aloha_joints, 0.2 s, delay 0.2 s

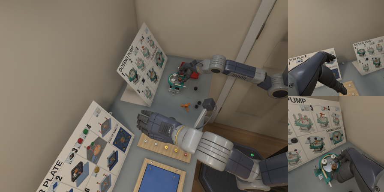R joints 13 5 -18 98 -18 -61 71, 537 -205 888, 39 31 -87, 62 -79 0, 17, tips 15 24 124, 15 69 125, 6 44 74, -10 40 66, -22 40 59. L joints 12 25 6 116 31 -88 9, 523 194 1107, 30 -47 -83, -95 -11 -29, 96, tips 15 12 123, 21 -106 124, 4 -106 125, -13 -107 122, -28 -104 102. Torso joints 654. Base. Camera 416 454 1635, 30 -51 -81, -92 -38 -9
[0.209, 0.438, 0.097, 2.023, 0.540, -1.532, 0.158, 1.00, 0.015, 0.012, 0.123, 0.021, -0.106, 0.124, 0.004, -0.106, 0.125, -0.013, -0.107, 0.122, -0.028, -0.104, 0.102, 0.218, 0.093, -0.320, 1.710, -0.322, -1.064, 1.244, 0.18, 0.015, 0.024, 0.124, 0.015, 0.069, 0.125, 0.006, 0.044, 0.074, -0.010, 0.040, 0.066, -0.022, 0.040, 0.059, 0.654, 0.000, 0.000, 0.000]

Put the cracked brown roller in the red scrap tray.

[0.209, 0.438, 0.097, 2.023, 0.540, -1.531, 0.158, 1.00, 0.015, 0.012, 0.123, 0.021, -0.106, 0.124, 0.004, -0.106, 0.125, -0.013, -0.107, 0.122, -0.028, -0.104, 0.102, 0.219, 0.093, -0.320, 1.710, -0.322, -1.065, 1.244, 0.11, 0.015, 0.028, 0.124, 0.015, 0.064, 0.125, 0.006, 0.044, 0.074, -0.010, 0.040, 0.066, -0.022, 0.040, 0.059, 0.654, 0.000, 0.000, 0.000]
